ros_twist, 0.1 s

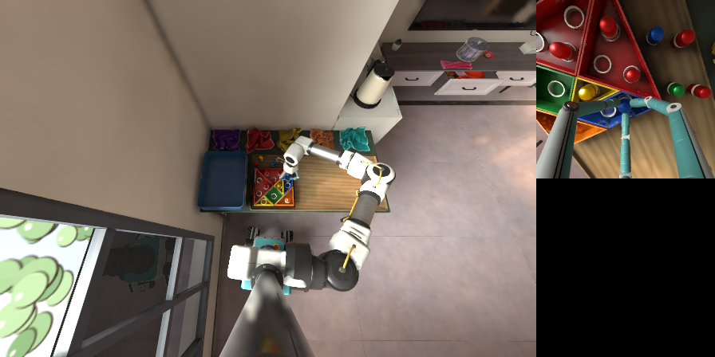R 502 -73 780, 0 0 -100, 64 -77 0, 20, tips 0 -18 199, 13 8 199, -14 8 199. Base. Camera 77 0 1831, 36 4 -93, 11 -99 0

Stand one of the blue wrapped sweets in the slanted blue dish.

twist: {linear: {x: 0.000, y: 0.000, z: 0.000}, angular: {x: 0.00, y: 0.00, z: 0.00}}
gripper: {position: 0.022}
thumb: {thumb_x: 0.000, thumb_y: 0.000, thumb_z: 0.000}
index: {index_x: 0.002, index_y: 0.011, index_z: 0.000}
middle: {middle_x: -0.002, middle_y: 0.009, middle_z: 0.000}
cmd_vel: {linear: {x: 0.000, y: 0.000}, angular: {z: 0.00}}
